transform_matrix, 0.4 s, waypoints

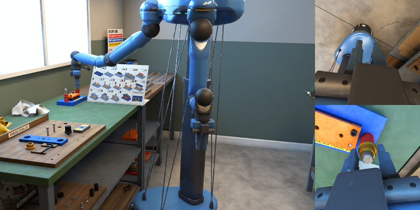R 330 -783 950, -1 0 -100, -32 -95 0, 39. L 269 450 878, 0 1 -100, 87 -50 0, 21. Base. Camera 1166 1327 1376, -58 -78 -24, -80 59 2
right matrix: 0.947 -0.321 -0.006 0.330 -0.321 -0.947 -0.001 -0.783 -0.005 0.003 -1.000 0.950; gripper: 0.039
left matrix: 0.501 0.866 0.004 0.269 0.866 -0.501 0.006 0.450 0.007 0.001 -1.000 0.878; gripper: 0.021
base: 0.000 0.000 0.000

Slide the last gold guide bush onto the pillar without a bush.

right matrix: 0.947 -0.321 -0.005 0.334 -0.321 -0.947 -0.002 -0.778 -0.004 0.004 -1.000 0.990
left matrix: 0.501 0.866 0.004 0.269 0.866 -0.501 0.005 0.450 0.006 0.001 -1.000 0.878
